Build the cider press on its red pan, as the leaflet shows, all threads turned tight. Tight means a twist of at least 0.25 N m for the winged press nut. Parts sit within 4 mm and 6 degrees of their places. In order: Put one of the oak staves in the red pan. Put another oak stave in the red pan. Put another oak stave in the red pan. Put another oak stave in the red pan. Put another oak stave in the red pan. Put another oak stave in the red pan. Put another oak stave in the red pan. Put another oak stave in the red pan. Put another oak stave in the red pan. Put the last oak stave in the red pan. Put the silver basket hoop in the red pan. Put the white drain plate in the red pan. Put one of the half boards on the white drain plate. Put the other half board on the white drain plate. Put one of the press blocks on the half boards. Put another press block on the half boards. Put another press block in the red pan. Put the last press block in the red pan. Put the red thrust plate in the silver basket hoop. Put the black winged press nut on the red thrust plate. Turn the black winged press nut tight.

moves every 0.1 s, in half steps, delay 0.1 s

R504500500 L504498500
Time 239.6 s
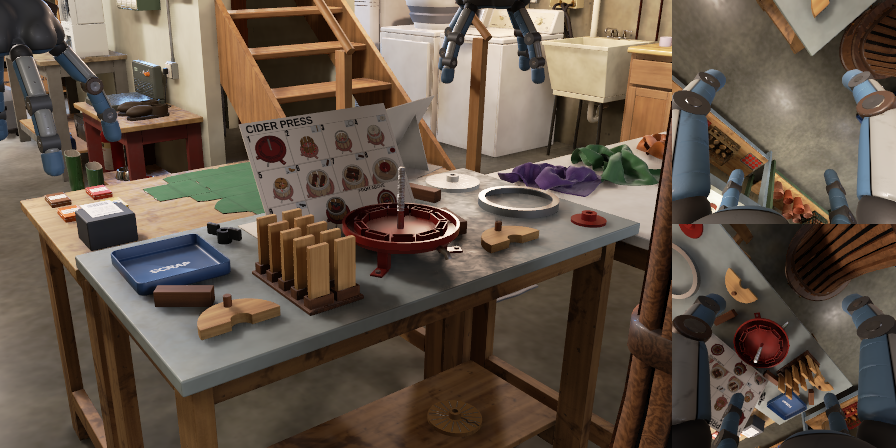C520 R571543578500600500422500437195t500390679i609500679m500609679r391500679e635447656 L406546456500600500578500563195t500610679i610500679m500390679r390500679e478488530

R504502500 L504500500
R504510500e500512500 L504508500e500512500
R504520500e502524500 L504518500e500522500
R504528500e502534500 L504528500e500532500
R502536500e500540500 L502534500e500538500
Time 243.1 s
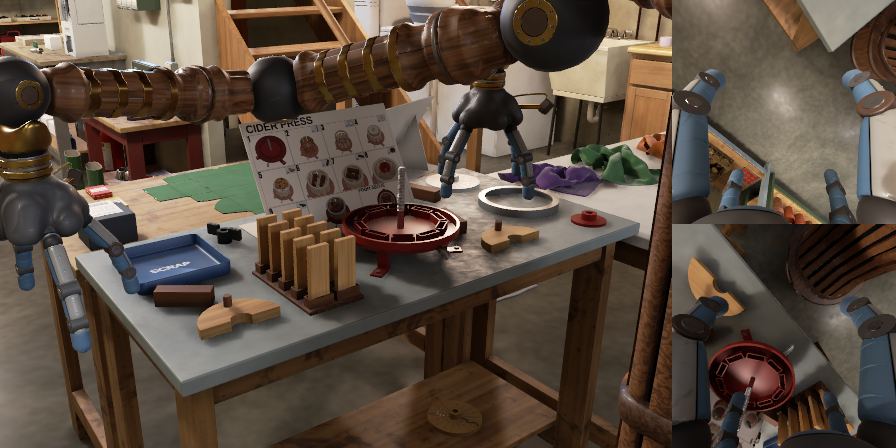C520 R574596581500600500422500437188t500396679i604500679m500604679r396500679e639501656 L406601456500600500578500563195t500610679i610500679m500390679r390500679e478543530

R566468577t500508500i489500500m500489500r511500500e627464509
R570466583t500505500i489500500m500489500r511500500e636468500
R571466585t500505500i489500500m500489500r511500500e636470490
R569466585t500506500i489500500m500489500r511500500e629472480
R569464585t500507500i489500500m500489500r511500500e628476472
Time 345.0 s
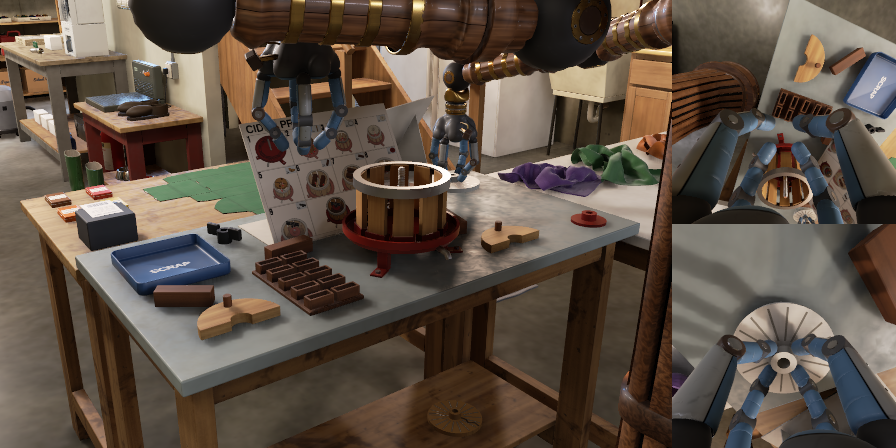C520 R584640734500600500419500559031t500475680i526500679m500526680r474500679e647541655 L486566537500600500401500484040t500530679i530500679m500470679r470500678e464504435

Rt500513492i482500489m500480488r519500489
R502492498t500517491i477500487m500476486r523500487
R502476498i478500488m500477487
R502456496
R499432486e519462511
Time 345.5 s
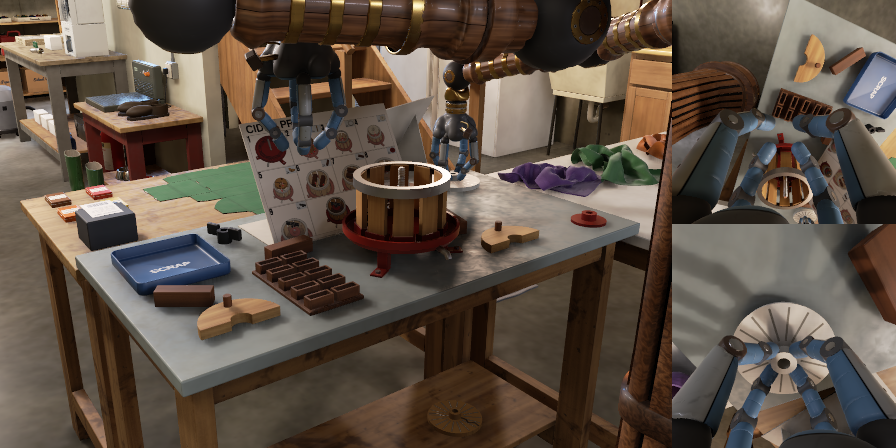C520 R584639734500600500419500559027t500477678i523500677m500524678r476500678e648540655 L486566537500600500401500484040t500530679i530500679m500470679r470500678e464504435

R494414470e533450514
R482408449e539452511
R472412426e537456509
R467422412e533460506
R465434404e520464504
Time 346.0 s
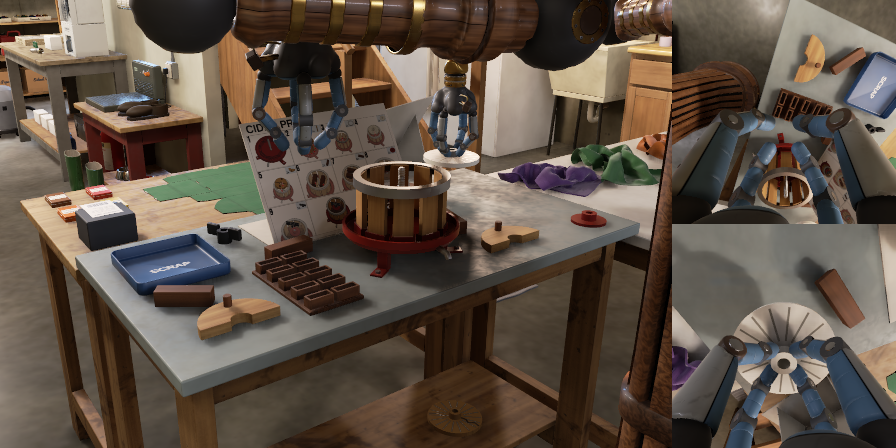C520 R580617724500600501419499559027t500477678i523500677m500524678r476500678e661527659 L486566537500600500401500484040t500530679i530500679m500470679r470500678e464504435

R460444399e508468503
R460448397e502476502
R460454395e498482500
R458458393e490480501
R458462391e480482501
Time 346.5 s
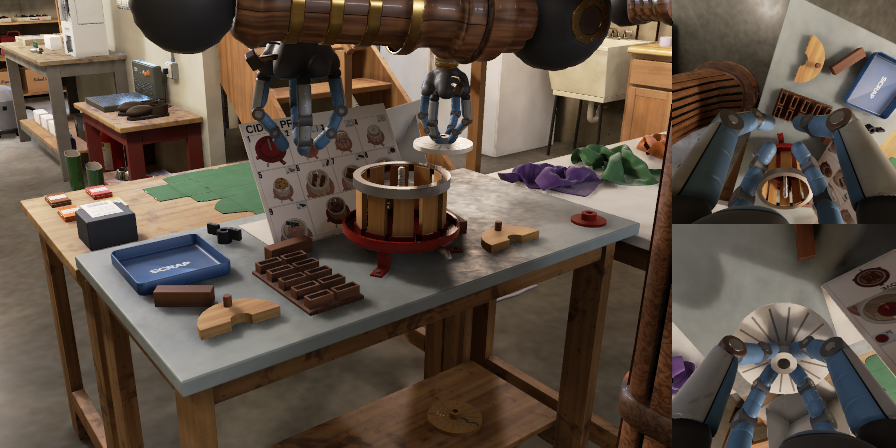C520 R569602696500600501419499559027t500477678i523500677m500524678r476500678e667518659 L486566537500600500401500484040t500530679i530500679m500470679r470500678e464504435

R458464391i480499489e472484502
R458464391e468482502
R458468389e462492501
R458468391e456490499
R460472391e448488498
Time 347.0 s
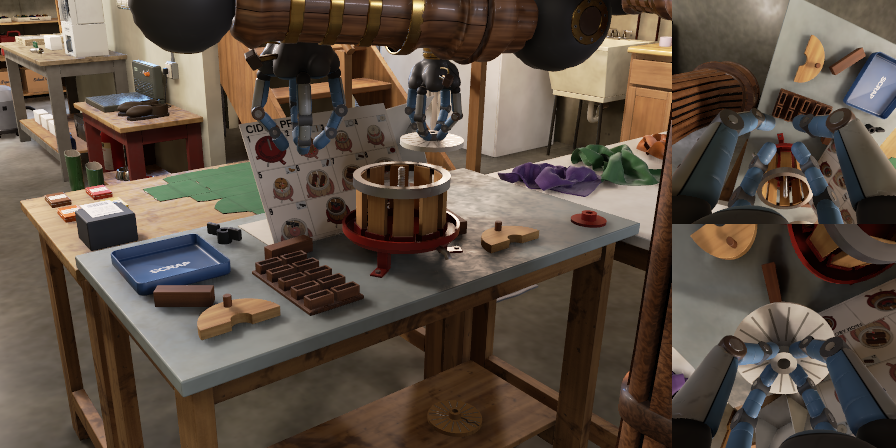C520 R557593666500600501419499559027t500477678i523500677m500523678r476500678e662512660 L486566537500600500401500484040t500530679i530500679m500470679r470500678e464504435

R458470391e444486496
R458470391e439490495
R460472391e435492493
R462476391e433496491
R460480391e429492487
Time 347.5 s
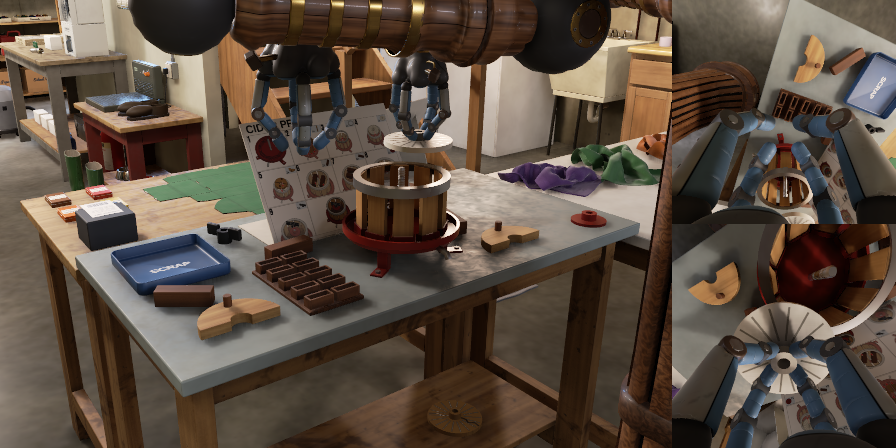C520 R546586636500600501419499559027t500477678i523500677m500523678r476500678e647507658 L486566537500600500401500484040t500530679i530500679m500470679r470500678e464504435

R460486395e425494484
R467498408e431508483
R477512430e447514486
R489526461e467518490
R499526490e492520499
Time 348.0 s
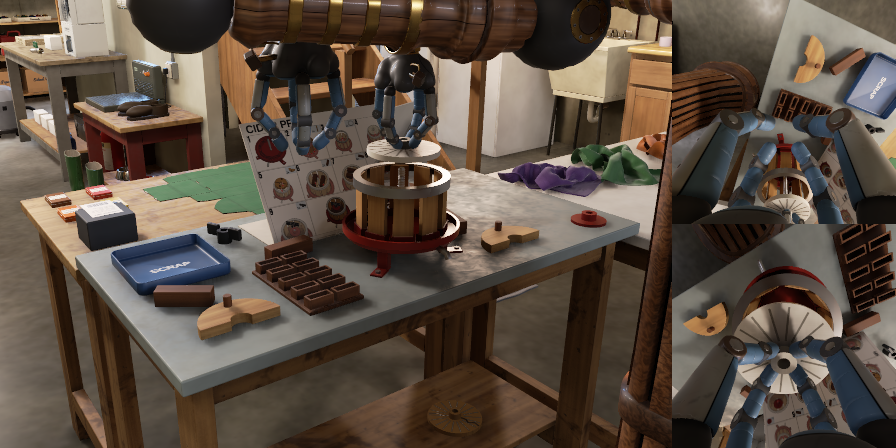C520 R535585609500600501420500559027t500477678i523500677m500523678r476500678e629507654 L485566537500600500401500484040t500530679i530500679m500470679r470500678e464504435

R504514502e502514502
R506504502e496506498
hold
hold
hold
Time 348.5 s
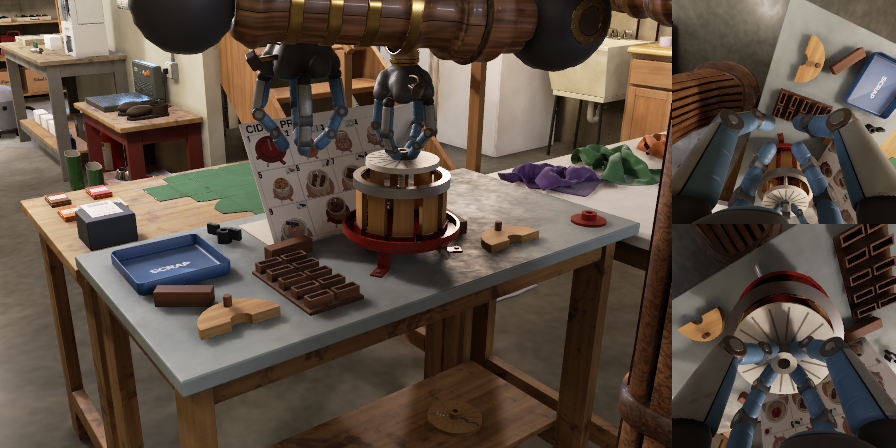C520 R535589608500600500419500559027t500477678i523500677m500523678r476500678e628509654 L486566537500600500401500484040t500530679i530500679m500470679r470500678e464504435

hold
R504498502
R504498504
hold
hold
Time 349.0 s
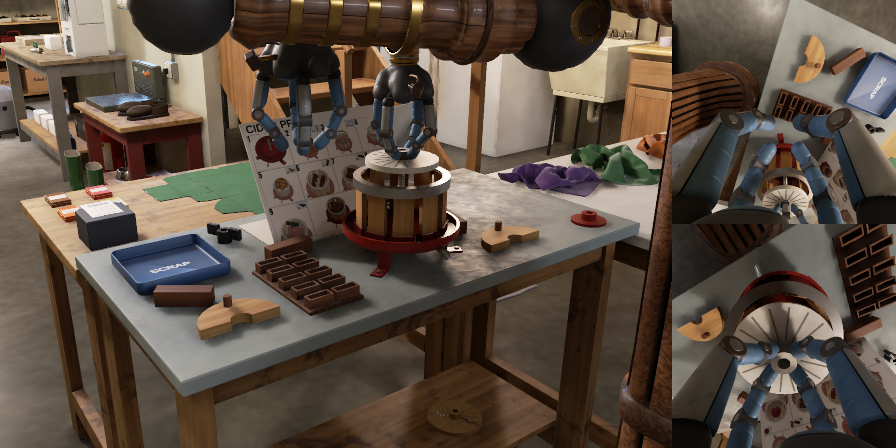C520 R535589608500600500419500559027t500477678i523500677m500523678r476500678e628509654 L486566537500600500401500484040t500530679i530500679m500470679r470500678e464504435

Ri480498489r522499487
hold
R504500498
R504504498500500498500
R502510498498500498500
R502518498
R504538500
